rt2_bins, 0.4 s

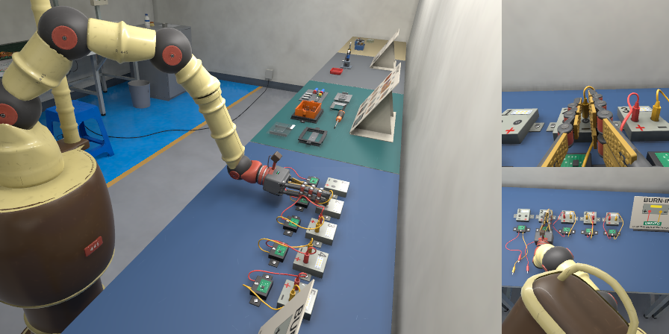R 743 386 59, 100 1 -10, 1 -100 2, 11. Base. Camera 846 -488 639, -31 81 -50, 92 39 5

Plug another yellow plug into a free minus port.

0 126 128 120 128 133 128 255 128 128 128
